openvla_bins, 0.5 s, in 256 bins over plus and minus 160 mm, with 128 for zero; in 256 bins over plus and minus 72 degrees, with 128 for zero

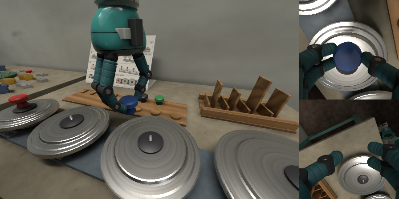R 470 -18 -63, 0 88 48, -64 37 -68, 33, tips 0 -17 145, 12 33 146, -12 33 146. L -43 -1 225, 1 87 49, 68 -36 64, 31, tips 0 24 145, 12 -24 146, -12 -24 147. Base. Head 19 29. Camera 235, 0 -87 -49

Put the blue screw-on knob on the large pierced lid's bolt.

128 128 128 128 128 128 67 128 128 128 128 128 128 128 128 128 171 162 104 128 113 120 32 128 128 128 128 128 128 128 128 128 128 128 128 128 128
